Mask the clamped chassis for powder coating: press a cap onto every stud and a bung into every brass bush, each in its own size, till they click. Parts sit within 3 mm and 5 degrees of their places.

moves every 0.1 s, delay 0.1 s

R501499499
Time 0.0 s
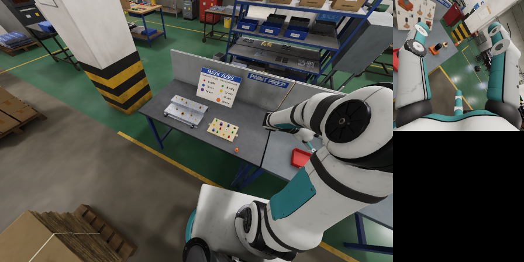C554 R642619329597519483482505402158t500410647i585472647m553573647r447573647l415472647e561533272

R501502499
R500508498e500508500
R500515498e499517499
R500522499e500522500
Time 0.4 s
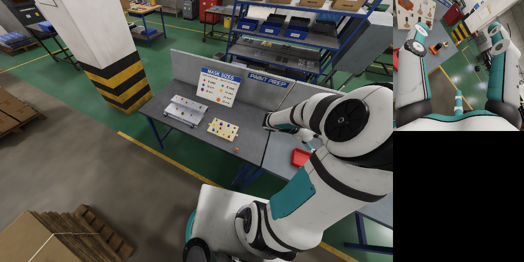C554 R642620329597519483482505402158t500410647i585472647m553573647r447573647l415472647e561532273

R501526499e501523504
R501524499e501522502
R501521498e500521500
R500520498e500521500
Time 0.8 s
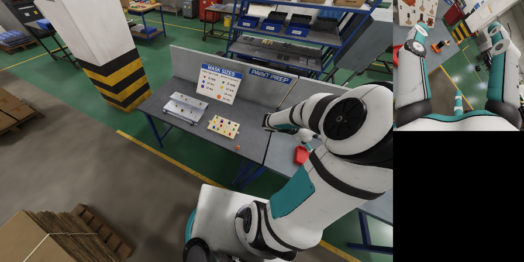C554 R642621329597519483482505402158t500410647i585472647m553573647r447573647l415472647e561533274

R500520498e500520499
R500520499e500521500
R501518499e500520498
R501513499e498519495
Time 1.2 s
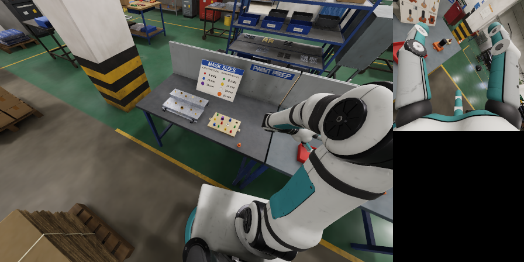C554 R642621329597519483482505402158t500410647i585472647m553573647r447573647l415472647e561533274

R500506499e498511495
R500501498
hold
hold
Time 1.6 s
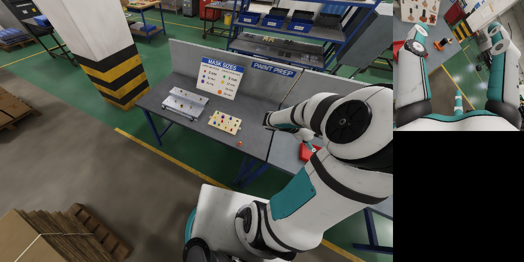C554 R642619329597519483482505402158t500410647i585472647m553573647r447573647l415472647e561533272

hold
hold
B502503500
B506509500
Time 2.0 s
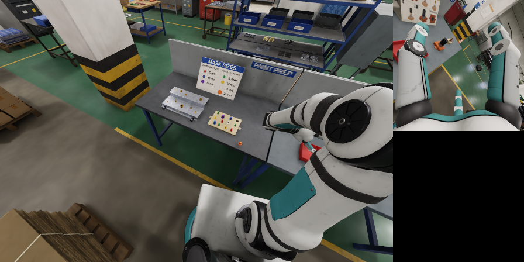C554 R642619329597519483482505402158t500410647i585472647m553573647r447573647l415472647e561533272

B511517500
B516524500
B520530500
B524536500
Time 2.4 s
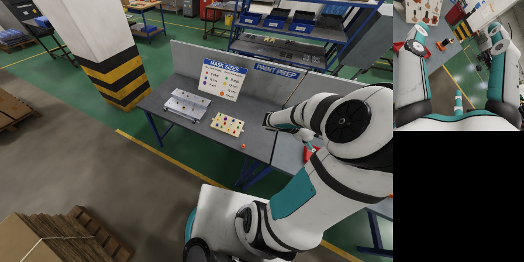C554 R642619329597519483482505402158t500410647i585472647m553573647r447573647l415472647e562533272

B528542500
B531547500
B534551500
B536554500
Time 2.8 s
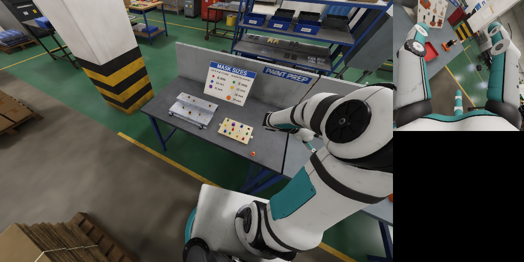C554 R642619329597519483482505402158t500410647i585472647m553573647r447573647l415472647e563533270

B538557500
B539558500
B540559500
B539559500
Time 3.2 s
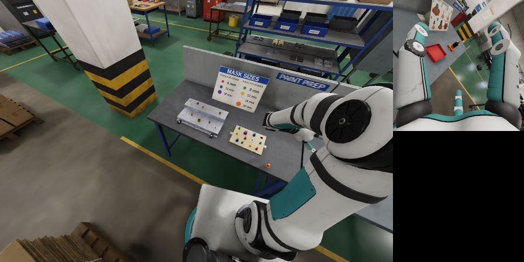C554 R642619329597519483482505402158t500410647i585472647m553573647r447573647l415472647e563533270

B538558500
B537556500
B535553500
B533549500
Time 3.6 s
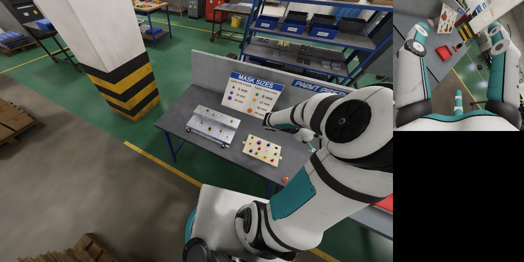C554 R642619329597519483482505402158t500410647i585472647m553573647r447573647l415472647e563533270

B530544500
B527540500
B523534500
B518528500
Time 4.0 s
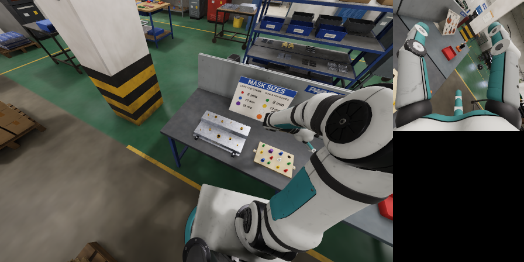C554 R642619329597519483482505402158t500410647i585472647m553573647r447573647l415472647e563533270

B514521500
B509514500
B504506500
hold
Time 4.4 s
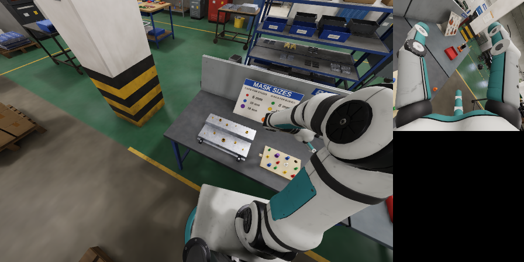C554 R642619328597519483482505402158t500410647i585472647m553573647r447573647l415472647e562533271

hold
hold
hold
hold
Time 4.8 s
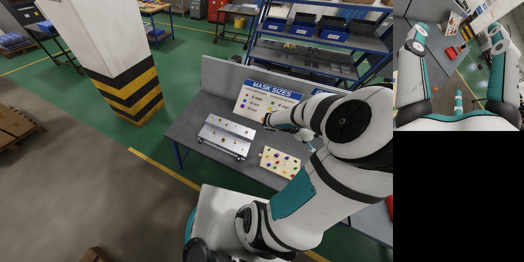C554 R642619329597519483482505402158t500410647i585472647m553573647r447573647l415472647e561533273

hold
hold
R500503496503501501500t500502500i498501500m499498500r501498500l502501500
R500508493506503503500t500506500i494502500m497495500r503495500l506502500
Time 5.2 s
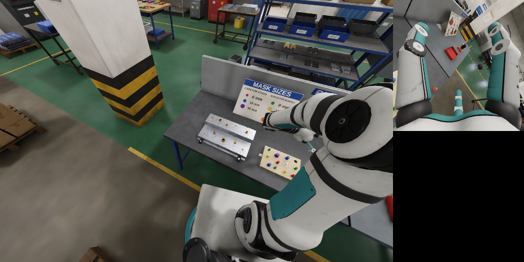C554 R642619329597519483482505402158t500410647i585472647m553573647r447573647l415472647e561533272

R500513489509506505500t500509500i492503500m495493500r505493500l508503500
R499517487512507506500t500510500i491503500m494492500r506492500l509503500
R498519486514508507500t500509500i491503500m494492500r506492500l509503500
R497519485515509507500t500507500i490503500m494492500r506492500l510503500
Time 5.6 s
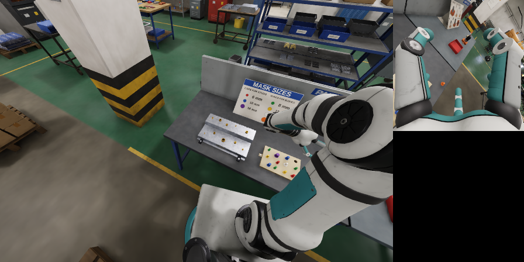C554 R641626325593529479473518405141t500421647i575476647m546564647r454564647l425476647e561533272

R496518486515510506500t500505500i490503500m494491500r506491500l510503500
R495518487514510506500t500505500i490503500m494491500r506491500l510503500
R494518488514510506500t500506500i490503500m494491500r507491500l510503500
R494517488514511505500t500507500i490503500m493491500r507491500l510503500
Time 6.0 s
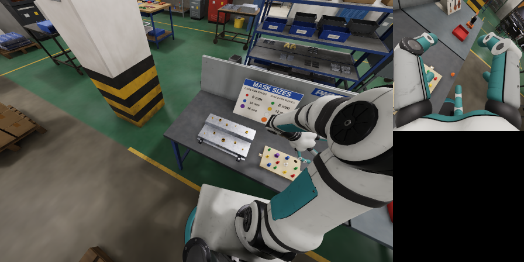C554 R639635319586544473456536418116t500430647i562480647m538552647r462552647l438480647e562533271

R494516489514511505500t500508500i489504500m493491500r507491500l511503500
R493516490514511505500t500509500i489504500m493491500r507491500l511504500
R493515490514511505500t500509500i489504500m493491500r507491500l511504500
R493515491514512505500t500509500i489503500m493491500r507491500l511504500
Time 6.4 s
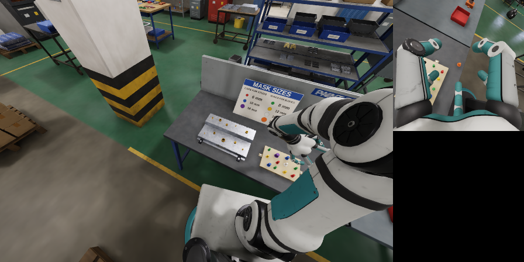C554 R636642315578554470442547433095t500439647i551484647m531543647r469543647l449483647e562533270

R492514492513512504500t500508500i489503500m493491500r507491500l511504500
R492514493513512504500t500509500i489504500m493490500r507490500l511504500
R491513493513513504500t500510500i489504500m493490500r507490500l511504500
R491513494513513504500t500511500i494502500m497495500r503495500l506502500
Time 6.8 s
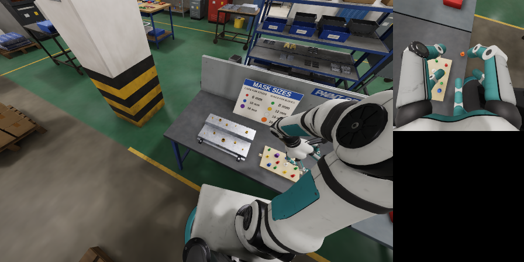C554 R632649312569565468429554455069t500450647i538488647m523532647r477532647l462488647e562533269

R492512495512513503500t500511499i494502499m497495499r503495499l506502499
R492512495512513503500t500511499i496501499m498497499l504501499
R491512496512513503500t500506500
R491511497512514503500t500505500r501499500l502500500
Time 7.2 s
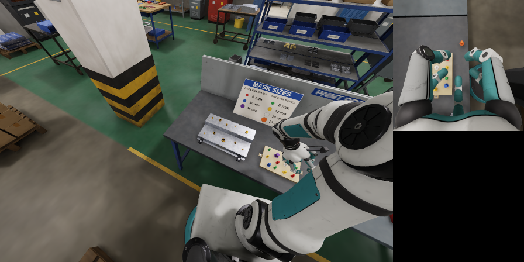C554 R628655310560574469420556480051t500464646i531490646m519526646r481526646l469490646e562532268

R491510498512514503500t500502500i500500501m499500500l500499500
R492509498512514503500t500506498i491503497m494493497r506493497l509503497
R492508498511514502500t500501500i499500500m499500500r501500500l501500500
R492508499511514502500t500502499i496501498m498497499r502497499l503501499
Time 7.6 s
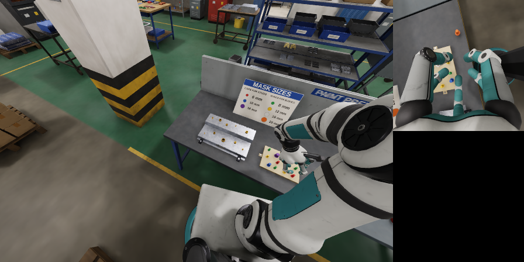C554 R624659309550581471416554508042t500469646i527491645m516523645r484523645l474491645e563532267

R492508500511514502500t500500501i503499501m502503501r497503501l496499501
R492508500511515502500i503499501m502502501r498502501l497499501
R492507500510515503500
R493507501510515503500l499500501
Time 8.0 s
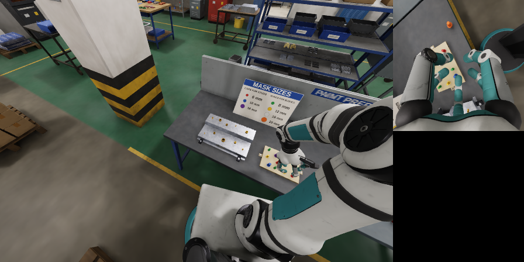C554 R620663310542587474420548535044t500469646i528491646m517524646r482524646l471490646e563532266

R493506502510515502500
R493506502510515502500
R494505502510515502500
R494505503510515502500
